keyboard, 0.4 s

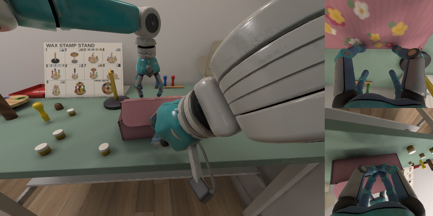R -5 176 190, -39 74 55, -74 -61 30, 0, tips 0 -7 122, 8 0 124, 0 7 123, -8 0 123. L -53 156 415, -2 99 15, -58 11 -81, 78, tips 0 46 123, 46 0 123, 0 -46 123, -46 0 123. Base. Head -3 30. Camera 1101, 0 50 87, 100 0 0

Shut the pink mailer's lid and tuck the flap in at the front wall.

R> f1 w4 x1 L> a1 f2 z3 thumb 0 2 0
